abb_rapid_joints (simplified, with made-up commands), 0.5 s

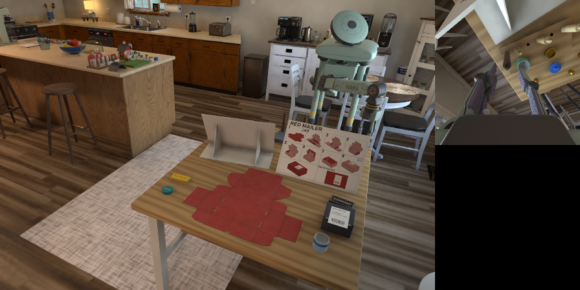R joints 9 111 -89 63 -71 100 -96, 788 251 230, -1 0 -100, -47 -88 1, 44. Torso joints 614. Base. Camera 2434 225 927, -78 -41 -48, -47 88 2
MoveAbsJ [9.4,111.2,-89.4,63.2,-70.9,100.2,-96.1], v10, fine, tool0;
g_MoveTo 44.0;
Set_torso [613.9];
Set_base [0.0,0.0,0.0];

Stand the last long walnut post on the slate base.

MoveAbsJ [9.9,110.7,-89.5,64.4,-71.3,99.3,-95.6], v20, fine, tool0;
Set_base [-0.1,-0.1,0.0];
